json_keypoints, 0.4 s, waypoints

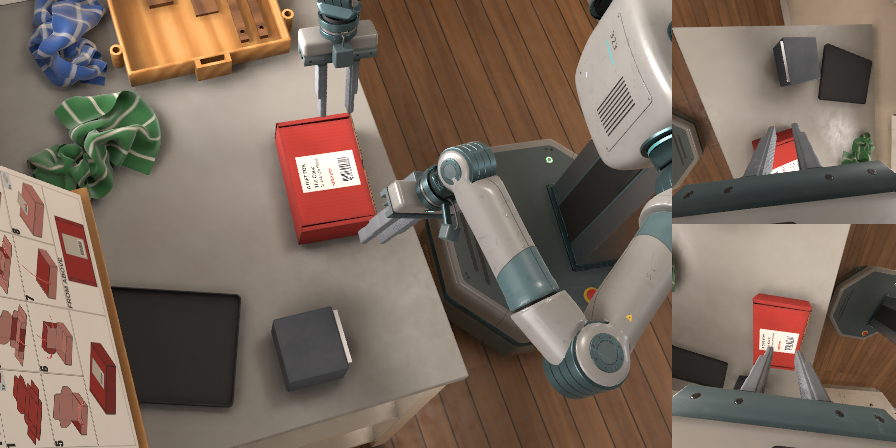R 645 -49 203, -1 34 -94, -100 -3 0, 40. L 624 202 182, 43 1 -90, 90 2 43, 30. Base. Camera 963 721 1616, -18 -35 -92, -97 20 11
{"right": {"points": [646.6, -89.4, 316.1, 675.0, -47.9, 203.2, 615.5, -49.5, 203.3]}, "left": {"points": [572.7, 201.2, 290.9, 646.3, 202.9, 193.0, 601.3, 202.0, 171.8]}, "base": [0.0, 0.0, 0.000]}

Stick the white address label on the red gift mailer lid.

{"done": true}
